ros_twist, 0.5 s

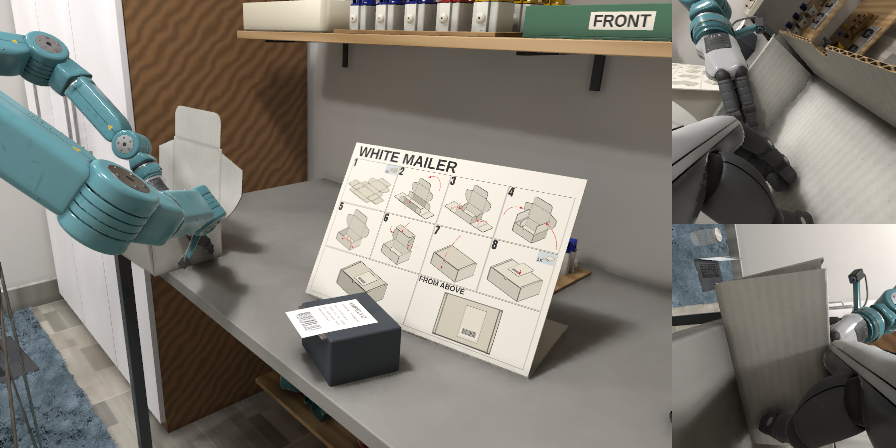R 512 -86 833, 61 28 -74, -22 96 18, 8, tips 20 40 124, 21 63 124, 4 65 124. L 484 47 819, 15 0 -99, -12 99 -1, 31, tips 15 -23 125, 21 -68 125, 4 -70 125. Base. Camera 27 -1091 1269, 60 73 -33, 77 -63 2

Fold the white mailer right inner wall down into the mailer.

right_twist: {linear: {x: -0.001, y: 0.005, z: 0.036}, angular: {x: 0.00, y: 0.00, z: 0.00}}
right_gripper: {position: 0.015}
right_thumb: {thumb_x: 0.005, thumb_y: -0.030, thumb_z: 0.008}
right_index: {index_x: 0.000, index_y: 0.008, index_z: 0.001}
right_middle: {middle_x: 0.000, middle_y: 0.007, middle_z: 0.000}
left_twist: {linear: {x: -0.011, y: 0.030, z: 0.178}, angular: {x: -0.02, y: -0.01, z: 0.00}}
left_gripper: {position: 0.061}
left_thumb: {thumb_x: -0.003, thumb_y: 0.031, thumb_z: -0.002}
left_index: {index_x: 0.000, index_y: -0.035, index_z: 0.000}
left_middle: {middle_x: 0.000, middle_y: -0.025, middle_z: 0.000}
cmd_vel: {linear: {x: 0.001, y: 0.000}, angular: {z: 0.000}}
